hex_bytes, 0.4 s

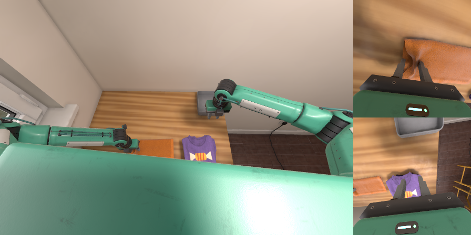R 196 637 372, 0 100 0, 100 0 3, 34. L -258 837 253, 10 99 1, 99 -10 3, 37. Base. Head 6 60. Camera 857, 0 87 50, 100 0 0

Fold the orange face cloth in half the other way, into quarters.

800800800800800800B038017F78408197FC801B06800800800800800
